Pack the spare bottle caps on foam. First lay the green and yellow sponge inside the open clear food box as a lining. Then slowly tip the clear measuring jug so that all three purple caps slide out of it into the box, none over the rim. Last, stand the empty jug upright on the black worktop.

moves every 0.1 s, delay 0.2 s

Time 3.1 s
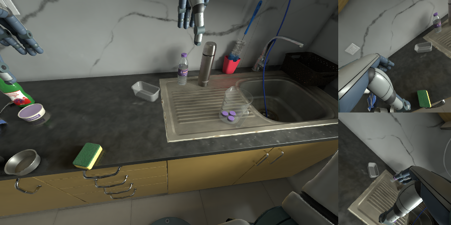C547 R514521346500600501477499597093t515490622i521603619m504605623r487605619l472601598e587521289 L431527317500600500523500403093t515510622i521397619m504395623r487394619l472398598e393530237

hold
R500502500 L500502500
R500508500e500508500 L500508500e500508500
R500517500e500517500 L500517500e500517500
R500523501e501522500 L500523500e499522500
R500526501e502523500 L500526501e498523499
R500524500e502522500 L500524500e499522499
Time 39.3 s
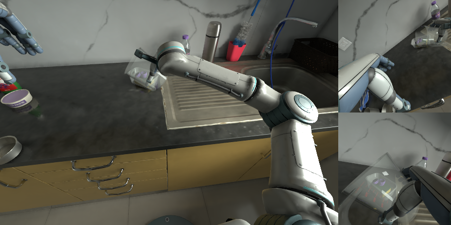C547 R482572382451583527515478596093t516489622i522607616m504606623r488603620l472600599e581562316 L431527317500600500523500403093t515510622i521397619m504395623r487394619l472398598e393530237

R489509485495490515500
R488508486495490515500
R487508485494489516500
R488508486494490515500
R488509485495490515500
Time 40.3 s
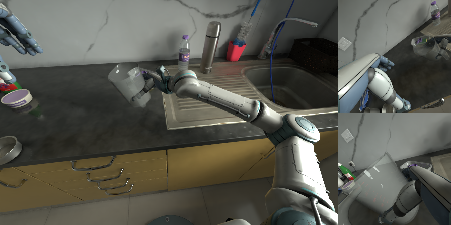C547 R467580364412544485483499598093t516489622i522607616m504606623r488603620l472600599e591579311 L431527317500600500523500403093t515510622i521397619m504395623r487394619l472398598e393530237

R489514489495492512500
R493515493497495508500
R496516495498497505500
R498513497
R499509499
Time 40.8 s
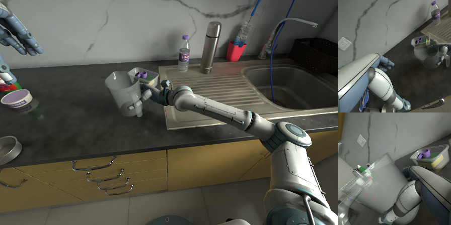C547 R462587358408524470469501595093t516489622i522607616m504606623r488604620l472600599e591587310 L431527317500600500523500403093t515510622i521397619m504395623r487394619l472398598e393530236

R500504500500500500500
hold
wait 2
R500501500
R500502500
R500504500
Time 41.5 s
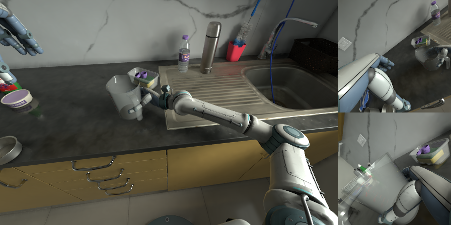C547 R461590358408522469468501595093t516489622i522607616m504606623r488604620l472600599e591589310 L431527317500600500523500403093t515510622i521397619m504395623r487394619l472398598e393530237

R500505500
R501505500
R501505500
R500505500
R500499500
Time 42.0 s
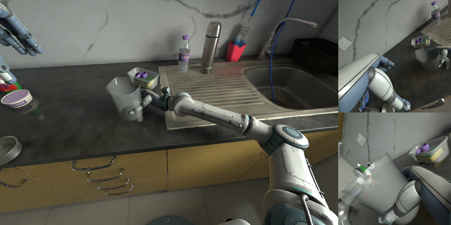C547 R461592358408522469468501595093t516489622i522607616m504606623r488603620l472600599e591589310 L431527317500600500523500403093t515510622i521397619m504395623r487394619l472398598e393530237

hold
hold
hold
hold
hold
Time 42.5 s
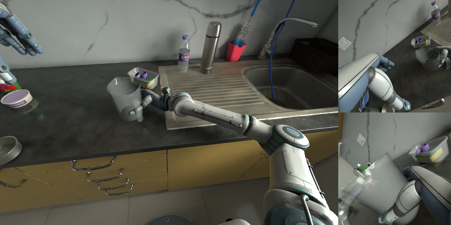C547 R461592358408522469468501595093t516489622i522607616m504606623r488604620l472600599e591589310 L431527317500600500523500403093t515510622i521397619m504395623r487394619l472398598e393530237

Rt498527502i500485504m501483502r500491502
R500500500t499507501i500497501m500496501r500498501
Rt500499499i500502499m500502499r500501500l500502499
Rt499497498i500503498m500503498r500503499l500504498
Rt500494497i500507496m500508495r500508496l500506496
Rt500489493i500511492m500510493r500516491l501506496
Rt501491495i500507496m500507496r500510494l500505496
Rt498496497i499500500m500503498r500504497l500505496
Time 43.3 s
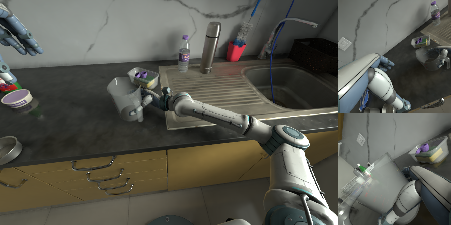C547 R461592358408522469468501595093t516485620i522611614m504610620r488608618l472603597e591589310 L431527317500600500523500403093t515510622i521397619m504395623r487394619l472398598e393530237

Rt498501500i499496503l499505496
hold
Ri500499501
Rl500501499
hold
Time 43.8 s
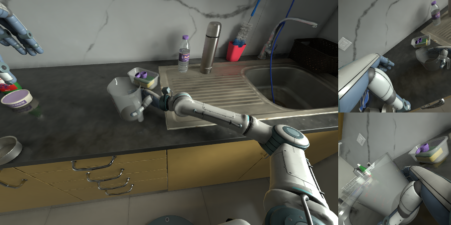C547 R461592358408522469468501595093t515478616i521615612m504617616r488617612l472611591e591589310 L431527317500600500523500403093t515510622i521397619m504395623r487394619l472398598e393530237

hold
R503500502
R506500504
R511499507
R515499509501499500500
R518498511
R520498512
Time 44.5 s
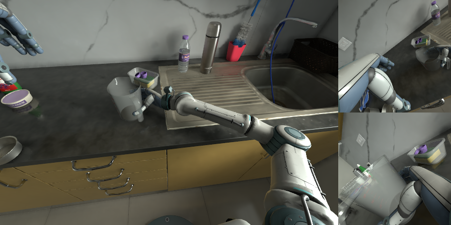C547 R464592359408522469469501595093t515478616i521615612m504617616r488617612l472612591e592589309 L431527317500600500523500403093t515510622i521397619m504395623r487394619l472398598e393530237

R522497513500500501500
R522496513e506507493
R524492514e505505494
R525486514e506500495
R527481515
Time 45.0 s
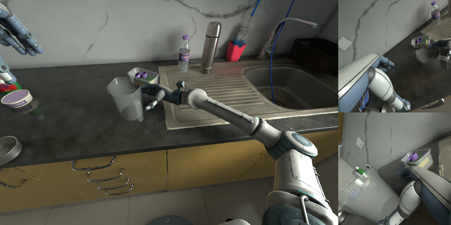C547 R475591366408522469468500595093t515478616i521615612m504617616r488617612l472612591e596592305 L431527317500600500523500403093t515510622i521397619m504395623r487394619l472398598e393530237

R528479514
R525479513e507488498
R521482511e505490499
R514487507e503494499
R509493504e502497499
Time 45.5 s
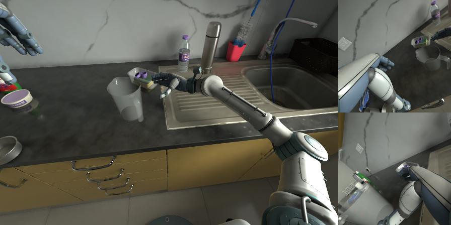C547 R489581374408522469468501595093t515478616i521615612m504617616r488617612l472612591e600589303 L431527317500600500523500403093t515510622i521397619m504395623r487394619l472398598e393530237

R504497502e501498500
R501499501
hold
hold
hold
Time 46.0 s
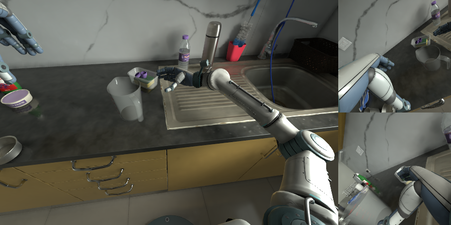C547 R494577376408522469468501595093t515478616i521615612m504617616r488617612l472612591e601587303 L431527317500600500523500403093t515510622i521397619m504395623r487394619l472398598e393530237

hold
hold
hold
hold
hold
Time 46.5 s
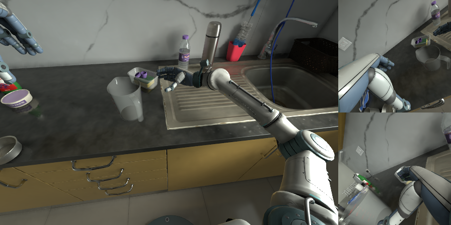C547 R494577376408522469468501595093t515478616i521615612m504617616r488617612l472612591e601587303 L431527317500600500523500403093t515510622i521397619m504395623r487394619l472398598e393530237

hold
hold
hold
hold
hold
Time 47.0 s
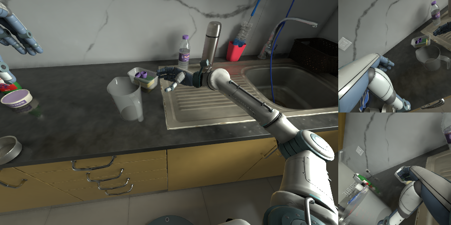C547 R494577376408522469468501595093t515478616i521615612m504617616r488617612l472612591e601587303 L431527317500600500523500403093t515510622i521397619m504395623r487394619l472398598e393530237

done
